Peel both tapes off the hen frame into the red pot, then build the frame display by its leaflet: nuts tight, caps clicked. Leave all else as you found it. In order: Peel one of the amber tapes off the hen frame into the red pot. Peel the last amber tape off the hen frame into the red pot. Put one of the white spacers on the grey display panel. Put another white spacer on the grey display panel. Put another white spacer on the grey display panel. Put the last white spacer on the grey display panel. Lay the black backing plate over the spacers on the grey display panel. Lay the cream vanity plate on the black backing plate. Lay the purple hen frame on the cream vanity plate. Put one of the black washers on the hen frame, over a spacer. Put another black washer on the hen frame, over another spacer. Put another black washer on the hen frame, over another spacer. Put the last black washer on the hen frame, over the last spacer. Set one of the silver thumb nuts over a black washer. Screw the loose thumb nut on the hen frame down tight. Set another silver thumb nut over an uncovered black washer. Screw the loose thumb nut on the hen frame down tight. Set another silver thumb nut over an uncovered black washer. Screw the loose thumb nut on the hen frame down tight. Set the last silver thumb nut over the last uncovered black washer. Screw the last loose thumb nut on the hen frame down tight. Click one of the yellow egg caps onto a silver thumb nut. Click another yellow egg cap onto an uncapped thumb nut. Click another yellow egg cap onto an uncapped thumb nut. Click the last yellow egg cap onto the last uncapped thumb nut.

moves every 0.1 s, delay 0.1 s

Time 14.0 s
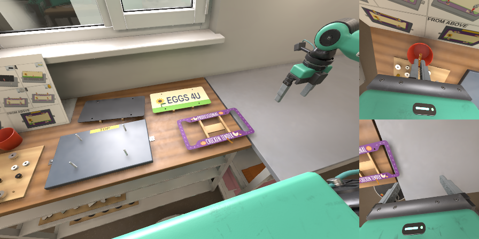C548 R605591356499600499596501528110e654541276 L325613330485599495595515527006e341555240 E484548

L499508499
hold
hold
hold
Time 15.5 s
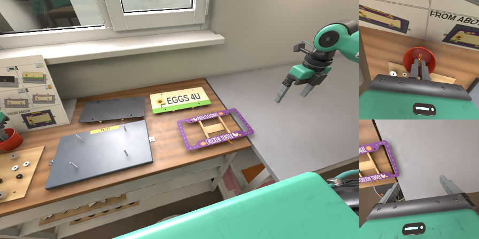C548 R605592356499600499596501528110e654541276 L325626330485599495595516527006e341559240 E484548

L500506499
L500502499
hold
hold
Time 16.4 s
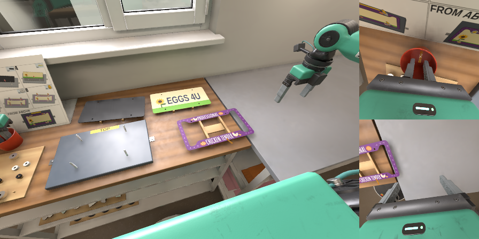C548 R605592356499600499596501528110e653541276 L325627329485599496595515527024e341559240 E484548

L500491500
L500477499
L505469499
L513469499
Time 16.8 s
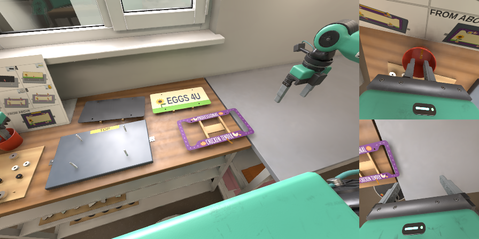C548 R605592356499600499596501528110e654541276 L325623329485599496595515527024e341558240 E484548

L527477499500499499500
L542490498500499498500e500496500
Re500503502 L552498499501499497500e501497503
L555500499501498497500e502497507
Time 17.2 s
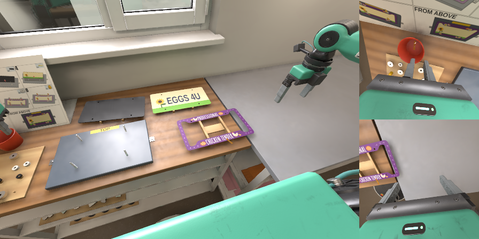C548 R605593356499600499596501528110e654541276 L339614329487599496595514528024e341556239 E484548

L555500499500499497500
L555499499500499497500
L556500498500499497500
L555500499501499497500
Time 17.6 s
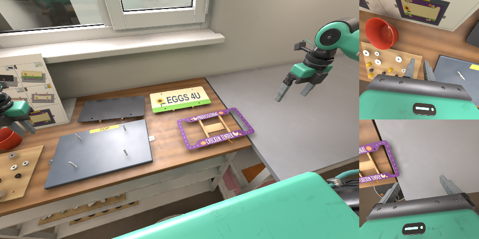C548 R605591356499600499596501528110e653541276 L364613329491600497595510530024e342554243 E484548

L556500499501499497500
L555500499501498497500e507498521
L555500499500498497500
L556500499500499497500
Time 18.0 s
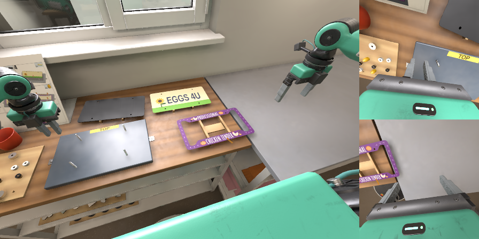C548 R605592356499600499596501528110e653541276 L388613329494600498594506532024e345555252 E484548

L556500499501499497500
L555499499501499497500e513498528
L555499498501499497500
L555499499501499497500
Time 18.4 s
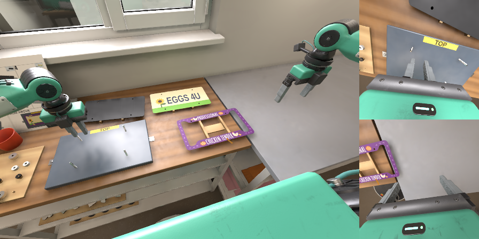C548 R605592356499600499596501528110e653541276 L413613329498600499594502534024e351554264 E484548

L555500499501499497500
L555500499501499497500
L555500498500499497500e524500533
L554499498500499497500e527500533
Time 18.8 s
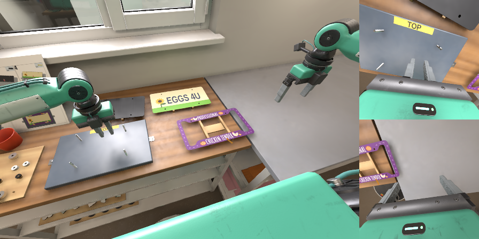C548 R605592356499600499596501528110e653540276 L438613329502600500593498536024e361555279 E484548

L554499499501499497500e529502532
L554500499501499497500e533502532
L555499499501499497500e535501531
Re500498501 L555499499501499497500
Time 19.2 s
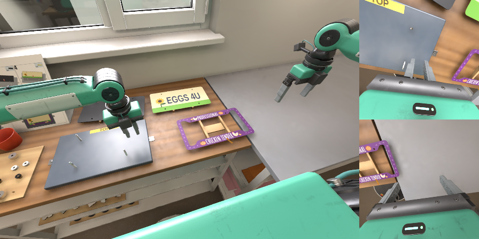C548 R605591356499600499596501528110e653541276 L462613329506600501593495537024e376555294 E484548

L554499499501499497500
L554499498501499497500
L555500498501499497500
L554499499501499497500
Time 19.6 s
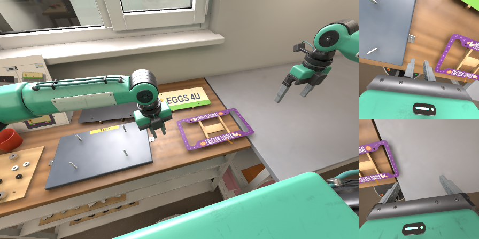C548 R605592356499600499596501528110e653540276 L487614328509600502592491539024e394557305 E484548

L555499499501499496500
L554499499501499497500
L554500498501499497500e547501514
L554499498502499497500
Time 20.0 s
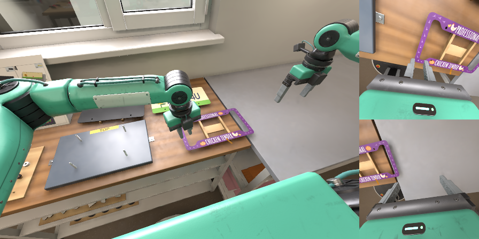C548 R605592356499600499596501528110e653540276 L511614328513599502591487540024e415558313 E484548

L554499499502499497500
L554499499501498497500
L554501499501498497500
L552503499501499497500e546502500
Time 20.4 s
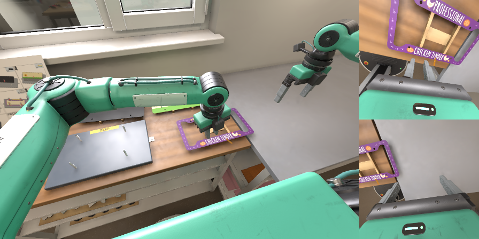C548 R605592356499600499596501528110e653540276 L536614328517598504589483542024e437560315 E484548

L542509499501499497500
L525516499
L511517500501500499500
L502511500
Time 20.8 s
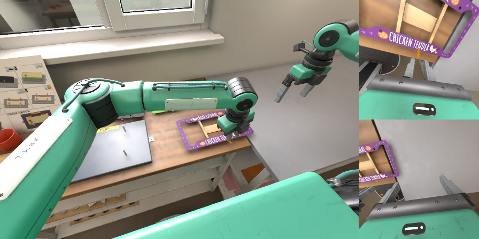C548 R604592356499600499596501528110e652540276 L552619328519598505588481543024e449562315 E484548

L500506499
hold
hold
hold
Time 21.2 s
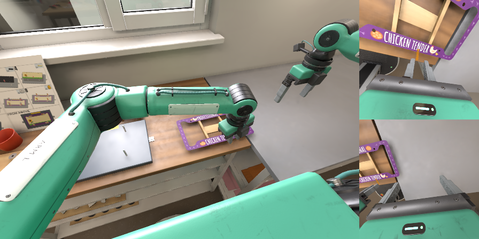C548 R604592356499600499596501528110e653540276 L552622328520598505588480543024e449563314 E484548

hold
hold
L498499498
hold
hold
L499499499
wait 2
L499505500499498501500
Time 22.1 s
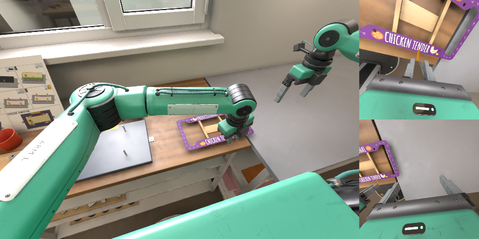C548 R604592356499600499596501528110e653540276 L552622328520598505588480543024e448563315 E484548

L498512502499496502500
L498514501499497502500
L499512500
L499508500
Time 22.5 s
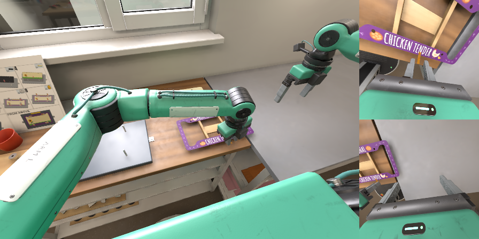C548 R604592356499600499596501528110e653540276 L551627329517598504587483547024e450566314 E484548

L499504499
L499502499
hold
hold
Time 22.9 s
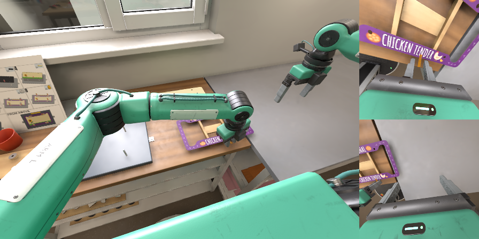C548 R604592356499600499596501528110e653540276 L551629329517598504587483547024e450567314 E484548

hold
L499498499500500500476
hold
hold
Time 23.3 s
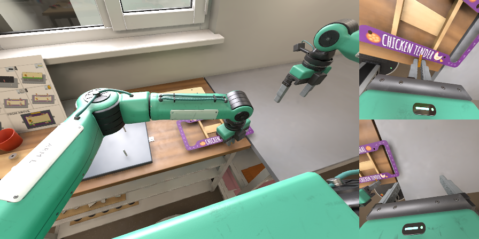C548 R604592356499600499596501528110e653540276 L551629329517598504587483547006e450567314 E484548

hold
L500495499
L500487498
L499475498e500485501
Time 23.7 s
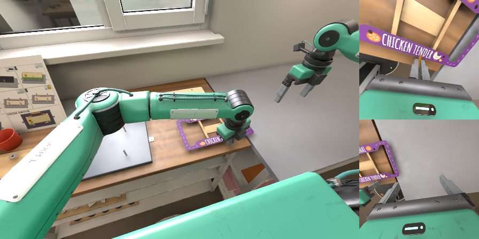C548 R604592356499600499596501528110e653540276 L551628329517598504587483547006e450567314 E484548

L497462499
L489460499
L474469498500500501500
L459481498500501502500
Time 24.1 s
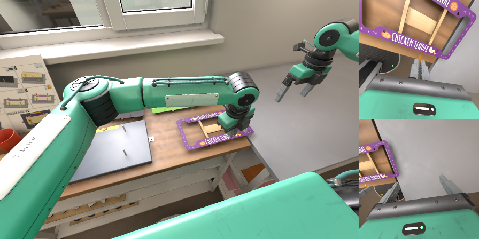C548 R604592356499600499596501528110e652540276 L546611329517598505587483547006e444558315 E484548

L450491499499502502500e456492500
Re500502502 L446498499499502503500e454496498
L445499499499501503500e454501496
L444500499499501503500e453499493
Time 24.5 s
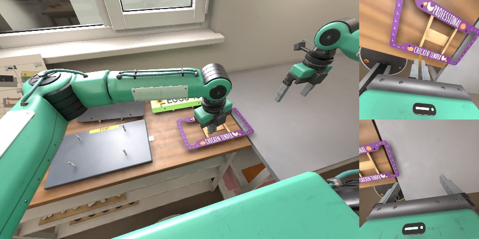C548 R605592356499600499596501528110e653541276 L523610329514599504588486545006e423556314 E484548

L445501499499502503500
L445500500
L446499499499501502500
L445500498499501503500
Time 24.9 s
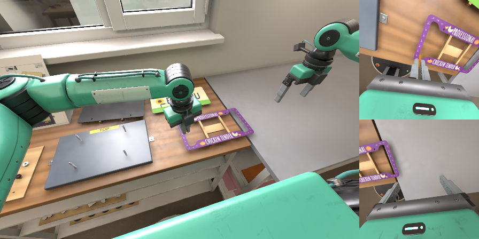C548 R605592356499600499596501528110e653541276 L499609329511599503590489543006e402556309 E484548

L445499499499502503500e458497481
L445499499499502503500e457495478
L445499499499501503500
L446500499499501503500
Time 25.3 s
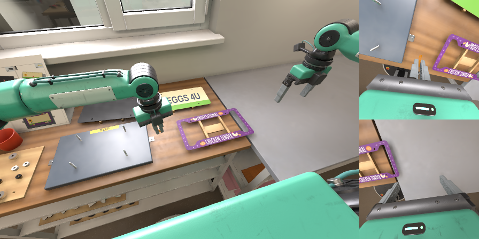C548 R605592356499600499596501528110e653541276 L475610329507600501591493541006e383555299 E484548

L446500499499502502500
L446499499499502502500
L445499499500501503500
L445499499500501503500e470496469
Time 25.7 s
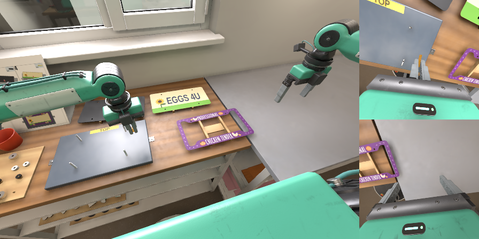C548 R605592356499600499596501528110e653541276 L451610329504600500592496539006e367555286 E484548

L446499499499501503500
L447499499499501502500
L446499499499502502500
L446499499500502503500
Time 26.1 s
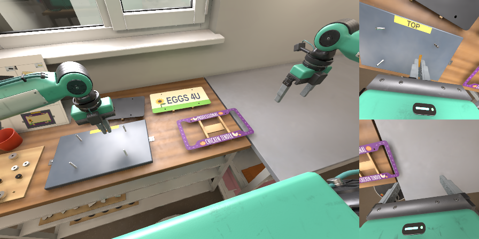C548 R605592356499600499596501528110e653541276 L427609329501600499593500536006e355555271 E484548

L446499499500501503500e482498470
L446499499499501502500e484498471
L446499499499501502500e486498472
L446500499500501503500
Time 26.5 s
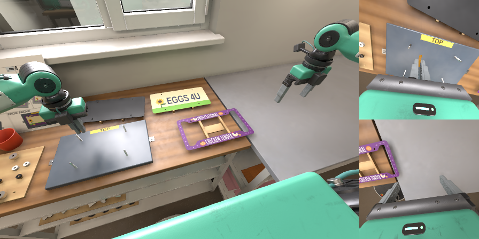C548 R605592356499600499596501528110e653541276 L403610329497600498594503534006e347554257 E484548

L446499499500501503500
L446499499500501503500
L445499500500502503500
L446499500499502503500
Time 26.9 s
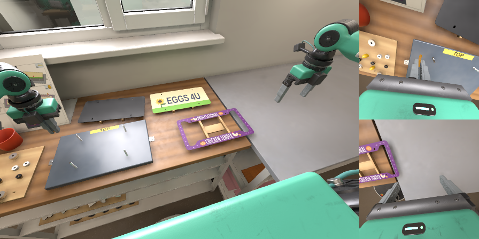C548 R605592356499600499596501528110e653541276 L379610329494600497594507532006e343555247 E484548

L446499499e496497486
L446499499500501502500
L445498499500502503500
L447499499500502503500
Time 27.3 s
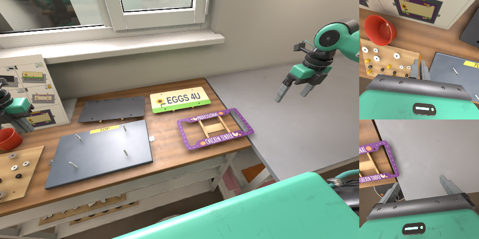C548 R605592356499600499596501528110e653541276 L355609329490599496595510530006e341555240 E484548

L446500499500501503500
L448500500500501503500e500497500
L449501500500501503500
L459506499500501503500
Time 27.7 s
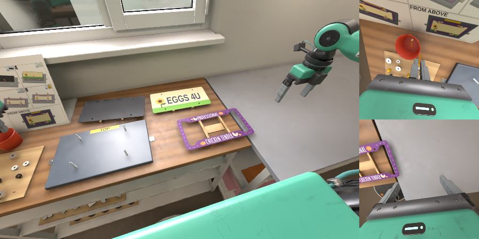C548 R605592356499600499596501528110e653541276 L332610329487599496595514528006e341554239 E484548

L474514499
L488515500
L497511500
L501505500
